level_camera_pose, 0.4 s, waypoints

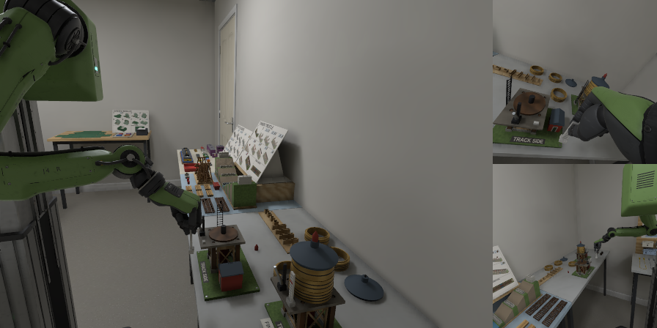R -130 334 605, 11 98 15, 99 -10 -8, 0, tips 15 41 125, 17 55 126, 6 44 69, -10 38 61. Base. Camera 524, 1 26 97, 100 -3 0
R467584401511598515599490492000t500500500i500500500m500500500r500500500 B500500500

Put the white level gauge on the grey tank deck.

Rt501510497i501490497 B500500520
